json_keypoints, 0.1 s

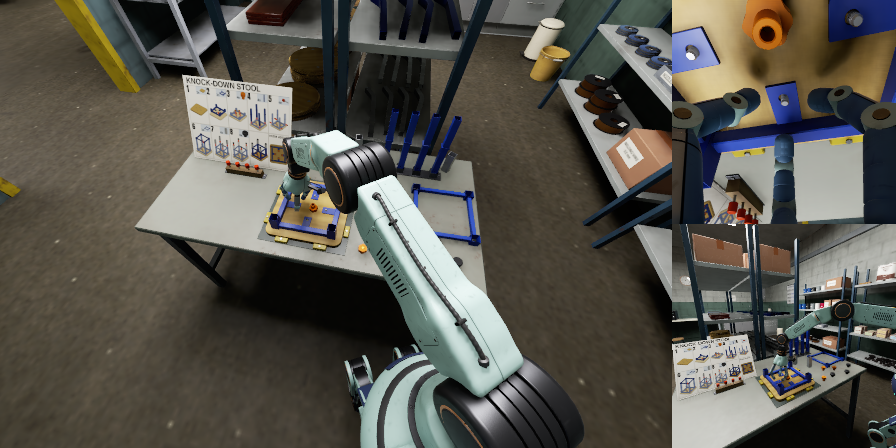R 642 216 55, 8 14 -99, -42 90 10, 44, tips 0 -30 147, 26 15 146, -26 15 147. Base. Camera 42 195 783, 54 -12 -84, -21 -98 0
{"arm": {"points": [632.6, 198.8, 172.9, 655.6, 187.1, 51.4, 628.8, 244.6, 57.6], "thumb": [0.0, -30.0, 146.6], "index": [25.8, 15.1, 146.3], "middle": [-25.6, 15.0, 146.5]}, "base": [0.0, 0.0, 0.000]}

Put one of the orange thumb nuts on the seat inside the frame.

{"arm": {"points": [638.6, 209.0, 175.1, 655.3, 187.8, 53.8, 628.6, 245.9, 56.9], "thumb": [0.0, -29.5, 146.4], "index": [25.6, 15.1, 146.4], "middle": [-25.8, 15.3, 146.6]}, "base": [0.0, -0.1, 0.000]}
